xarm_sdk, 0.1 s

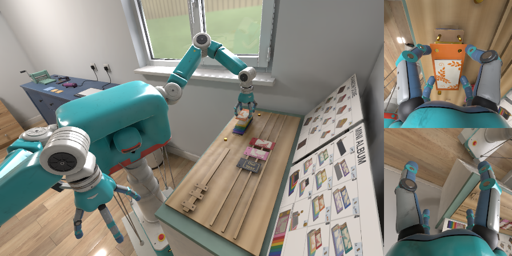R 456 -163 208, -1 -1 -100, 0 100 -1, 126, tips 0 -73 123, 72 0 123, 0 72 123, -72 0 123. L 243 614 80, -1 0 -100, 40 92 -1, 84, tips 0 49 124, 47 0 123, 0 -49 123, -47 0 123. Base. Camera 814 -109 611, -70 44 -56, 60 79 -13
right.set_servo_cartesian([456.0, -162.7, 208.3, -179.5, -0.4, 180.0])
right.set_gripper_position(850)
right.move_thumb(0.0, -72.6, 123.2)
right.move_index(72.4, 0.0, 123.3)
right.move_middle(0.0, 72.4, 123.3)
right.move_ring(-72.4, 0.0, 123.3)
left.set_servo_cartesian([243.2, 614.2, 80.1, -179.6, -0.6, 156.2])
left.set_gripper_position(568)
left.move_thumb(0.0, 48.7, 123.6)
left.move_index(46.9, 0.0, 123.4)
left.move_middle(0.0, -48.9, 123.5)
left.move_ring(-47.1, 0.0, 123.0)
base.move(0.0, 0.0, 0.0)

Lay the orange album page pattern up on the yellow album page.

right.set_servo_cartesian([456.0, -162.6, 208.3, -179.5, -0.4, 180.0])
left.set_servo_cartesian([239.7, 623.3, 76.9, -179.6, -0.6, 156.3])
left.set_gripper_position(469)
left.move_thumb(0.0, 45.1, 123.6)
left.move_index(40.0, 2.0, 123.4)
left.move_middle(1.0, -44.1, 123.9)
left.move_ring(-42.1, 2.0, 123.0)
base.move(-0.1, 0.1, 0.0)
